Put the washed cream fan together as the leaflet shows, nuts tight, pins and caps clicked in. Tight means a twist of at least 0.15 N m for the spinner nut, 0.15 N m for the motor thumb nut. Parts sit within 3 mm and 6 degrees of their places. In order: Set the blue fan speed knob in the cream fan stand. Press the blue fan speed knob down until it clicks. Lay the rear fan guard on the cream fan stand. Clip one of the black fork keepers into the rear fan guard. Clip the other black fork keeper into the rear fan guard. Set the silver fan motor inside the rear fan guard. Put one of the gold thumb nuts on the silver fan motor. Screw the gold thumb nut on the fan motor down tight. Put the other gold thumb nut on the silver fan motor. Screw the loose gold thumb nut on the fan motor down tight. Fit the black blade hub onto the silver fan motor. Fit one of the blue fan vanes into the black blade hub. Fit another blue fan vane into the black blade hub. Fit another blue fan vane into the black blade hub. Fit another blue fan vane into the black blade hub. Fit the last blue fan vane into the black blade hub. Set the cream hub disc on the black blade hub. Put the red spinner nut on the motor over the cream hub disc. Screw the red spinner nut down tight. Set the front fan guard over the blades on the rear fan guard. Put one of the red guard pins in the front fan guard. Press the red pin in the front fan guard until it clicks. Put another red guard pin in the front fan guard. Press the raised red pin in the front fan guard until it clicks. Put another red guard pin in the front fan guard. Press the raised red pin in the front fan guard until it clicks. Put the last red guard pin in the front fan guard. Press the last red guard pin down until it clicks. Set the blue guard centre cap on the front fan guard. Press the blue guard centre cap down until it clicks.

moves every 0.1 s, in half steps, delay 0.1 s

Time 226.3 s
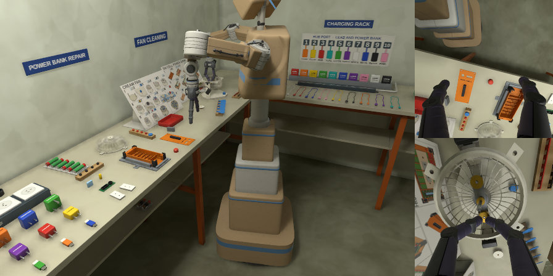C527 R497652790500600500589500454004t500490646i500510647e542563766 L477636577500600500481500402126t500575646i500426647e487545529

R502496497500378500500
R502496497500376500500
R504498498500386500500e494506499
R504504498500430500500
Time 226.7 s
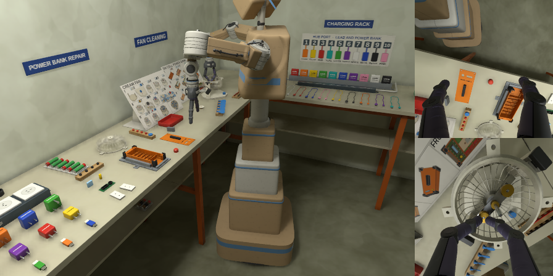C527 R497652790500600500592500539004t500490646i500510647e542560766 L477636577500600500481500402126t500575646i500426647e487545529

R504510498500478500500
R500506496502542501500
R502506497500592500500
R502506497500618500500t500499501
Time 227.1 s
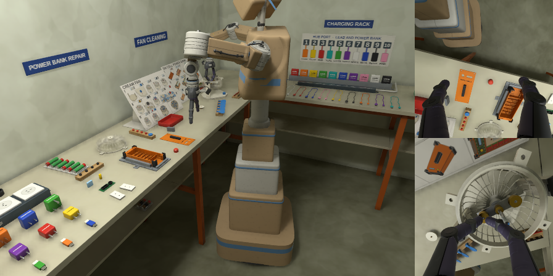C527 R497653790500600500583500556004t500490645i500511646e542562766 L477636577500600500481500402126t500575646i500426647e487545529

R501506498500622500500
R501506498500622500500i500499501
R504506498500624500500
R504506498500624500500t500498501e497510498
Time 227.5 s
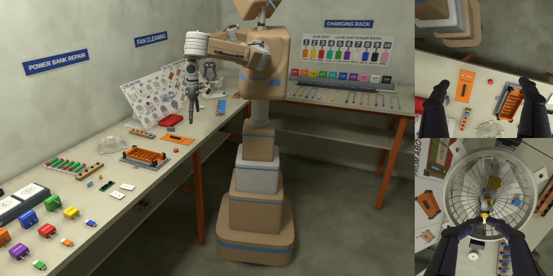C527 R497653790500600500597500476003t500491645i500511646e542565766 L477636577500600500481500402126t500575646i500426647e487545529

R503506499500624500500t500498501e492502498
R501506498500624500500t500498501i500499501
R501504498500616500500e492502498
R503498499500576500500
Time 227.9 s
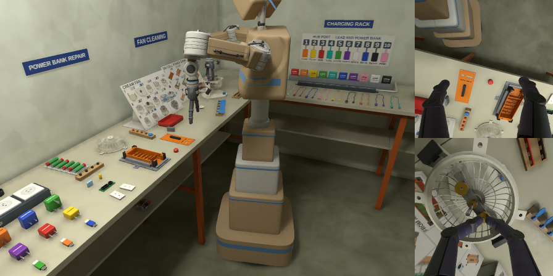C527 R497653789500600500545500410003t500490646i500510646e542566766 L477636577500600500481500402126t500575646i500426647e487545529

R503492499500524500500
R503492499500460500500
R504494498499410502500
R502494497499386502500t500501499i500500499
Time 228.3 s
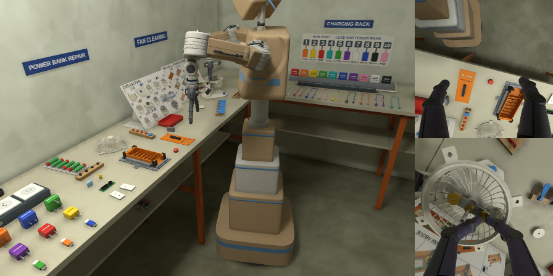C527 R497652790500600500526500403004t500489647i500509647e542565766 L477636578500600500481500402126t500575646i500426647e487545529

R502494497502382501500
R502496497502378501500
R504496498500376500500i500501500
R502496497500378500500
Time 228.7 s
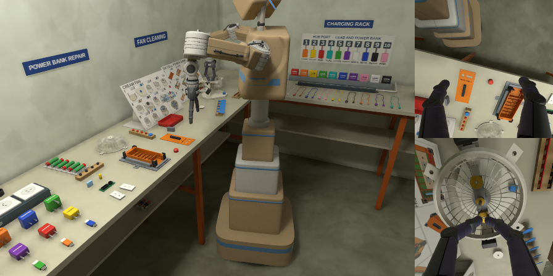C527 R497652790500600500583500445003t500489646i500509646e542563766 L477636577500600500481500402126t500575646i500426647e487545529

R502496497500380500500
R504496498502380501500e497496498
R502496497499388502500e495508497
R504504498500426500500
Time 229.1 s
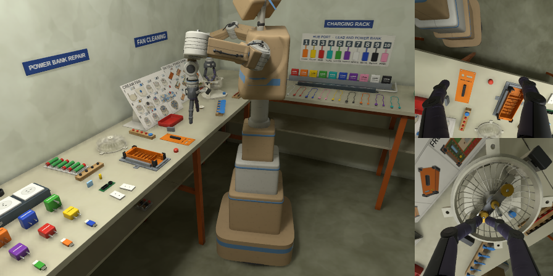C527 R497652790500600500593500538003t500490646i500510646e542561766 L477636577500600500481500402126t500575646i500426647e487545529

R502510497500478500500
R502508497500544500500
R502506497500592500500
R502504497500618500500
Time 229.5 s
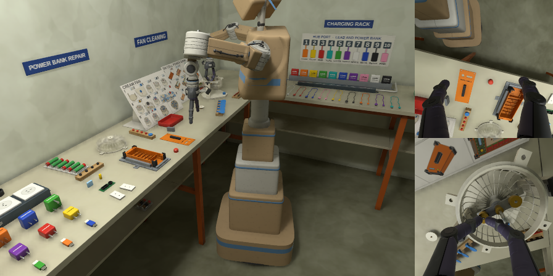C527 R497653790500600500583500556004t500489646i500510646e542562766 L477636577500600500481500402126t500575646i500426647e487545529

R502504497500624500500
R502504497500626500500
R502504497500622500500i500501502
R502504497500620500500e496508495
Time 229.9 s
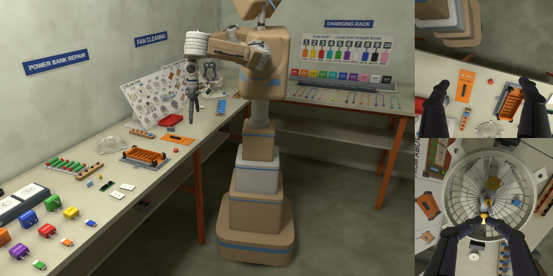C527 R497653790500600500597500475004t500489646i500509645e542565766 L477636577500600500481500402126t500575646i500426647e487545529

R500504496500622500500
R499504497500624500500t500501501e494502499
R501502498502614501500i500502503 Le499500502
R501496498502574501500
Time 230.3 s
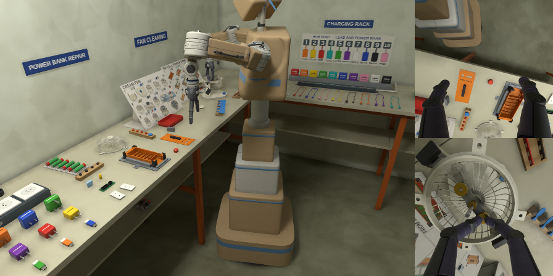C527 R497653790501600500544499410003t500489646i500509646e542566766 L477636577500600500481500402126t500575646i500426647e488546529

R501492498499524502500t500501500
R501492498499460502500t500500499
R502494497500418500500
R504494498500434500500i500501500
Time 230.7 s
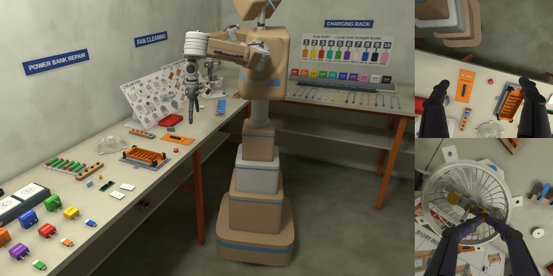C527 R497652790500600500519500402003t500490647i500510648e542565766 L477636578500600500481500402126t500575646i500426647e487546529

Ri500500499
R502496497502496501500i500499498
hold
hold
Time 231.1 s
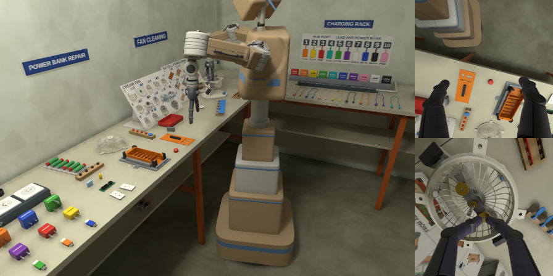C527 R497652790500600500553500415004t500489646i500510648e542564766 L477636577500600500481500402126t500575646i500426647e487545529

R504496498500452500500
R505496496500402500500
R503494495500382500500
R502496497500378500500
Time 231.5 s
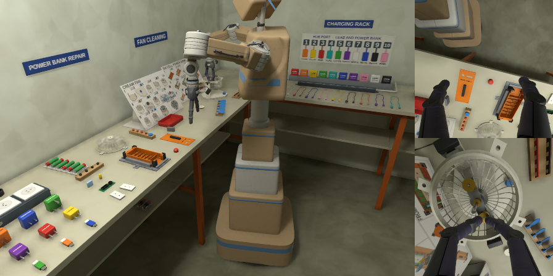C527 R497652790500600500577500436003t500489646i500510646e542563766 L477636577500600500481500402126t500575646i500426647e487545529

R502496497500378500500
R502496497500380500500e492498498
R504496498499380502500
R504498498499388502500e497504501
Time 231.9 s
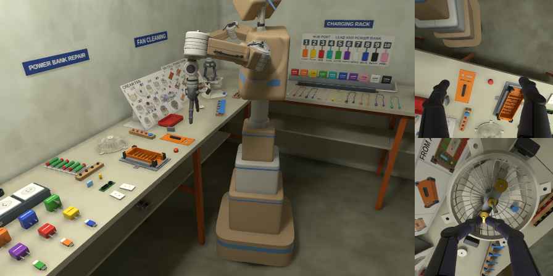C527 R497652789500600500598500519003t500489646i500510646e542561766 L477636577500600500481500402126t500575646i500426647e487545529

R502504497500428500500
R504510498500478500500
R502506497500544500500
R502506497500594500500
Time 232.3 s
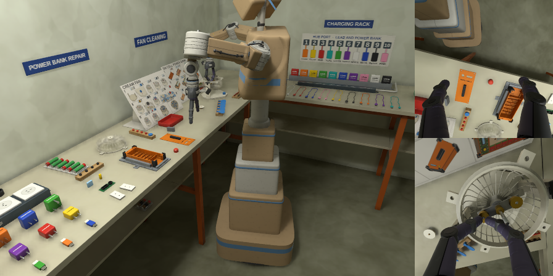C527 R497653790500600500576500565003t500490646i500510646e542562766 L477636577500600500481500402126t500575646i500426647e487545529

R503504499500616500500
R503504499500624500500t500499501
R503504499501624498500
R504504498501622498500i500501501
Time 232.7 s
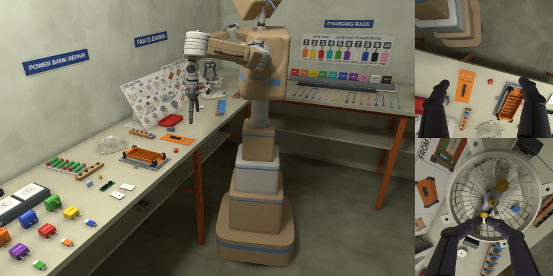C527 R497653789500600500600500509003t500490645i500509646e542564766 L477636577500600500481500402126t500575646i500426647e487545529

R504504498500624500500e496508500
R505504499500624500500t500498501
R505504499498624499500e494504494
R505504499498616499500
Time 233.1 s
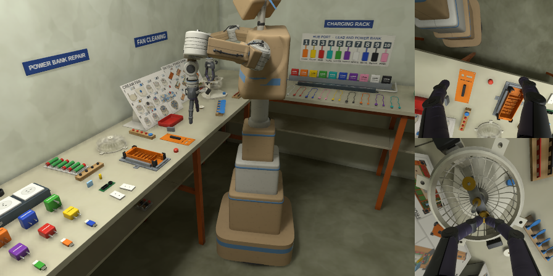C527 R497653789499600500564500423002t500490646i500509646e542566766 L477636577500600500481500402126t500575646i500426647e487545529

R505498499501574498500t500498502i500502502
R505492499501526498500e493488496
R506490497500460500500e493484496
R505492496500410500500t500500499e493488496 Le498502503
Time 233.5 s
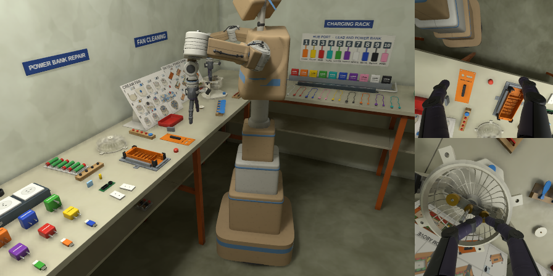C527 R497653790500600500516500401005t500489647i500510647e542565766 L477636577500600500481500402126t500575646i500426647e487545529

R505496496500386500500t500501499i500499499e494490494
R502498497500378500500t500501499
R501494498499382502500
R501496498500378500500
